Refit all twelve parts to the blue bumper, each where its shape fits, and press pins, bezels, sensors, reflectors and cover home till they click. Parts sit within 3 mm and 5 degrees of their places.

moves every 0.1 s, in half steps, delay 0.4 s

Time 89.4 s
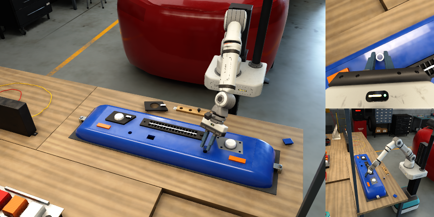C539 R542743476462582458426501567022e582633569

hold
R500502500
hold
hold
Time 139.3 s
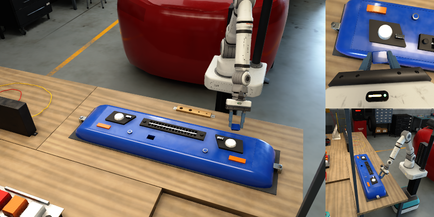C539 R577737506488584447401495516043e592614592

R379496501498512500500
R381498501496512499500
R381500501494510499500
R381500501494508499500
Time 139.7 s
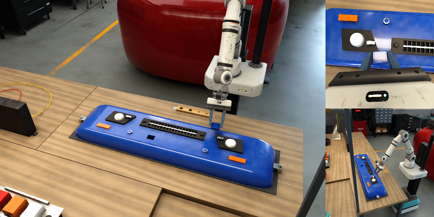C539 R553736506484584448403497524043e582615592

R379500499492508500500
R379502499491508502500
R379506499491506502500
R379506499491504502500
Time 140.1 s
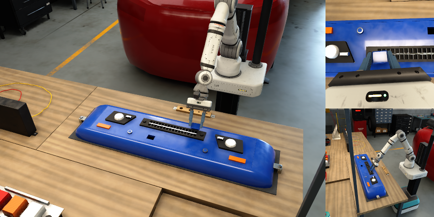C539 R529736507482583447405499531043e571618592

R387510499491504502500
R398512499491504504500
R424512499
R451508499495500503500
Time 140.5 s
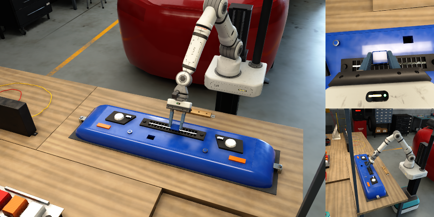C539 R501737507479579443406500535043e559624590

R478502499
R492500500
hold
hold
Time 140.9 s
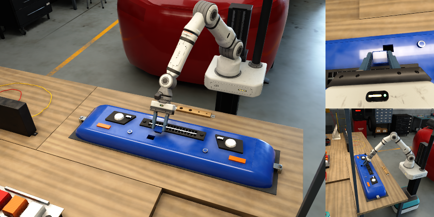C539 R488739507477577440407500536043e550630590

R489502493
R477504484
R468508478
R470510479
R479510485
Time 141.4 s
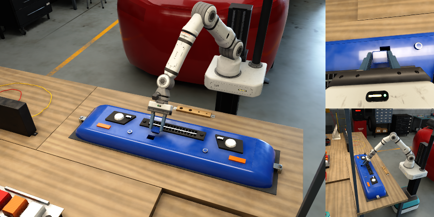C539 R487739507477576440407500536043e549631589

R488512491
R495514497
R498516500
R500518500
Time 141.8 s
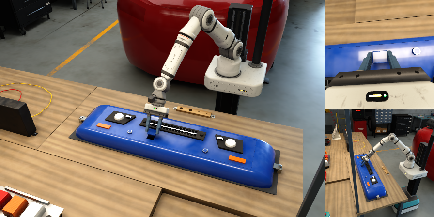C539 R481741503477576440407500536043e545636587

R500516500
R500510500
hold
hold
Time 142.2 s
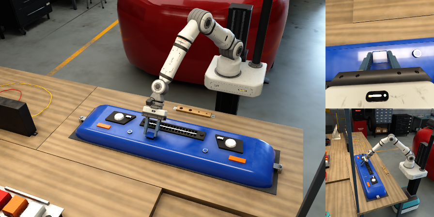C539 R480744502477576440407500536043e544638585

R500514500
R500526500
R500536500
R500544500
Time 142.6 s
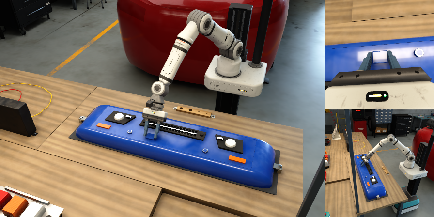C539 R480746502477576440407500536043e543638585

R500544500
R500542500
R500524500
R500506500
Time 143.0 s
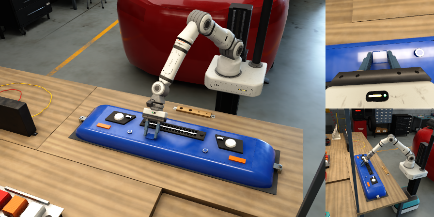C539 R480746502476575438407500536043e543639585

R500496500
R500492500
R500490500
hold
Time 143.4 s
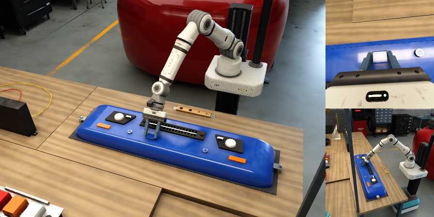C539 R480746502476575438407500536043e543639585

hold
R500492500500502500540
R500496500500502500540
R500498500498500500540
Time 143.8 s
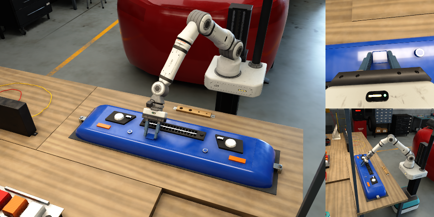C539 R480746502477576440407500536043e544638585

R500496502498500500540
R500490502500502500540
R503474505502502500540
R516454518500500500540
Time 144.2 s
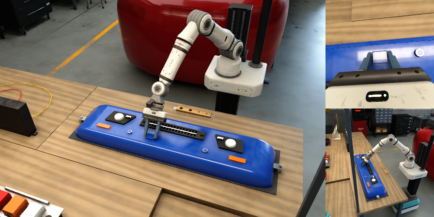C539 R480746502476576440407500536048e543638585

R531438536
R545428553
R554426562
R559428567
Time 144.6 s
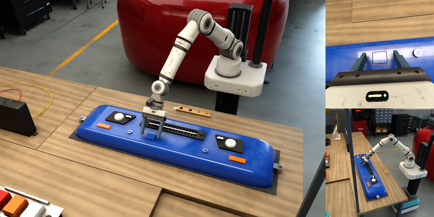C539 R480743503476576440407500537084e545635587

R558434569
R559444567
R554456562
R540476548
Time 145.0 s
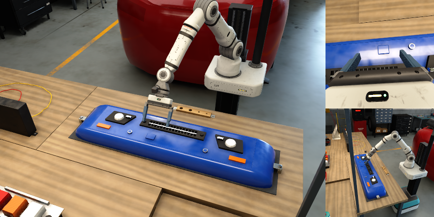C539 R490728513476576439407500536110e556621598

R525490532
R513500515
hold
hold
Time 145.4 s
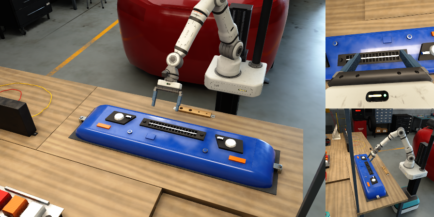C539 R501718526476576439407500536110e567611609

hold
R505498495500494500488
R517496489502484500500
R538498476502466498500
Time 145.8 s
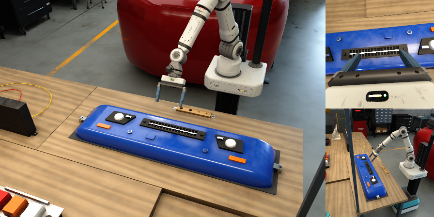C539 R503717529476576440407500536110e568611611

R562502463504452499500
R583508449504440499500
R600512441504434501500
R606518438504434499500
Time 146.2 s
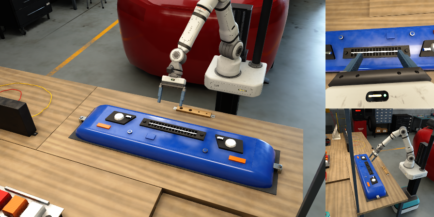C539 R507717526483577438403500526098e568611610

R604520440504434499500
R602522441504436501500
R602524441502436500500
R604526442502438500500
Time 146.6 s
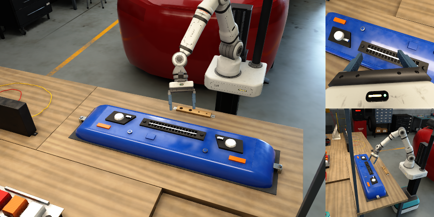C539 R525719515510579439401499483098e567613604

R601528443502440500500
R599530445502440502500
R594532448502442502500
R587534450502446502500
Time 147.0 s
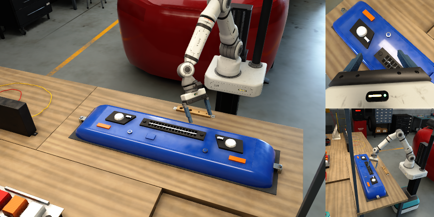C539 R546724503534581451418499442098e567619592

R576534456502454502500
R556528470500466500500
R535518483500478500500
R514508493
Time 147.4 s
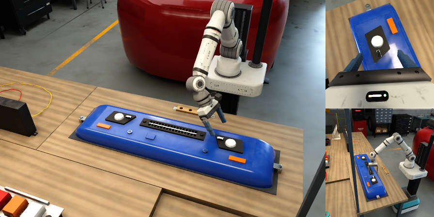C539 R564731493548582470448499415098e570628578

hold
hold
hold
R502506498
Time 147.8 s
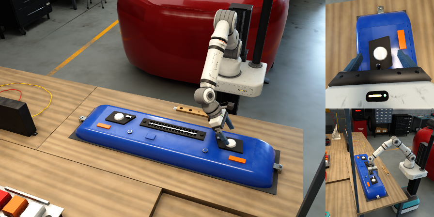C539 R573735488552583479464499407098e572634571

R507512497
R513526497
R515536495
R511540496
R505536497
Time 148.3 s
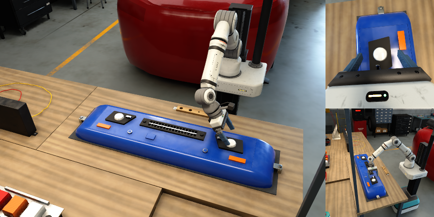C539 R573736488552583479463499407098e572634571

R500528500
R500520500
hold
hold
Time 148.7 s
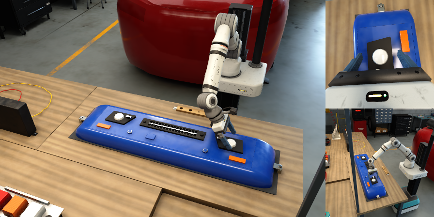C539 R576743487552583479463499407098e572638567

hold
hold
hold
R500500502500500500468
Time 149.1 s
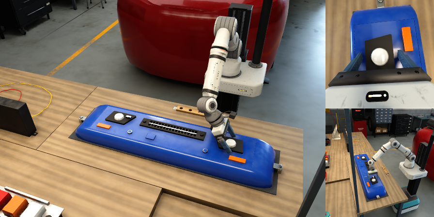C539 R576746487552583479463499407098e571639566

hold
hold
hold
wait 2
R500498500
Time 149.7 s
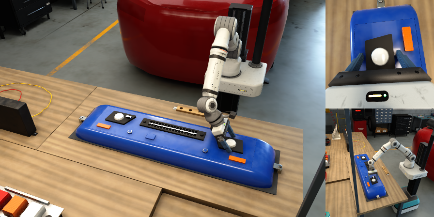C539 R576746487552583479463499407083e571639567

R500494500
hold
R500492500
hold
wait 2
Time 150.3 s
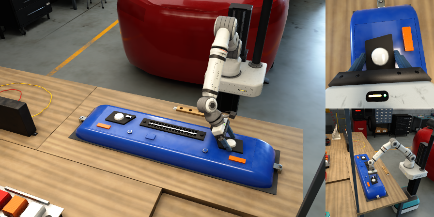C539 R576746487552583479463499407079e571639567

hold
R500494500500500500531
R500498500
R500500500
R500502500
R500492500
R500478502
R501464506
